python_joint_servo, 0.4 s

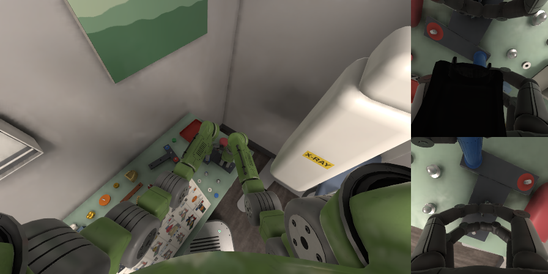R joints 1 -15 51 49 39 -98 50, 481 -165 841, 6 16 -98, 93 -38 0, 0, tips 18 -7 130, 18 6 130, -18 7 130, -18 -6 130. L joints -32 24 17 48 139 110 161, 516 -53 879, 2 9 -100, -96 27 1, 19, tips 18 16 130, 18 -18 130, -18 -7 126, -18 7 126. Torso joints 846. Base. Head -7 56. Camera 104 -10 1681, 56 -7 -83, -12 -99 0
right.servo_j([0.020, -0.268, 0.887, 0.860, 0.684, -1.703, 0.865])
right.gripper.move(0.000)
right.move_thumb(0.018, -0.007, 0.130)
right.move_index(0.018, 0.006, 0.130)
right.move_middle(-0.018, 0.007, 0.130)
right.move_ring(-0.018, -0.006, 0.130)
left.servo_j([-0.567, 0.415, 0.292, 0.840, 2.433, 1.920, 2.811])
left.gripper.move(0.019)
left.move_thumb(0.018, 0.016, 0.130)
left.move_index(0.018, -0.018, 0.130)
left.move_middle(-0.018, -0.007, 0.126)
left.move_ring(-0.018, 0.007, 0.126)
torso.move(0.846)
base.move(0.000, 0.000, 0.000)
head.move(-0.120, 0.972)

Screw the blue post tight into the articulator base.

right.servo_j([0.020, -0.267, 0.887, 0.859, 0.685, -1.703, 0.865])
right.move_thumb(0.018, -0.006, 0.129)
right.move_index(0.018, 0.003, 0.129)
right.move_middle(-0.018, 0.004, 0.129)
right.move_ring(-0.018, -0.004, 0.128)
left.servo_j([-0.567, 0.411, 0.296, 0.843, 2.428, 1.928, 2.808])
left.gripper.move(0.004)
left.move_thumb(0.018, 0.007, 0.125)
left.move_index(0.018, -0.002, 0.122)
left.move_middle(-0.018, -0.004, 0.125)
left.move_ring(-0.018, 0.004, 0.125)
